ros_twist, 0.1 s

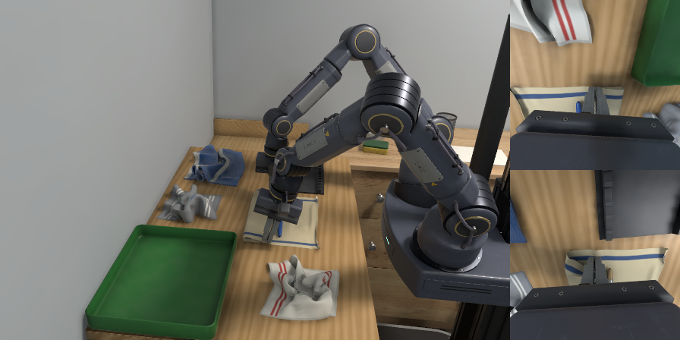R 498 -96 19, 1 0 -100, -100 0 -1, 2. L 492 135 20, 24 0 -97, 97 -1 24, 2. Base. Camera 418 1105 706, 10 -88 -46, -99 -13 2

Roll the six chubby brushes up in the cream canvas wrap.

right_twist: {linear: {x: -0.007, y: -0.008, z: 0.043}, angular: {x: 0.02, y: -0.19, z: 0.00}}
right_gripper: {position: 0.000}
left_twist: {linear: {x: 0.007, y: 0.002, z: 0.036}, angular: {x: 0.00, y: 0.00, z: 0.00}}
left_gripper: {position: 0.001}
cmd_vel: {linear: {x: 0.000, y: 0.000}, angular: {z: 0.00}}
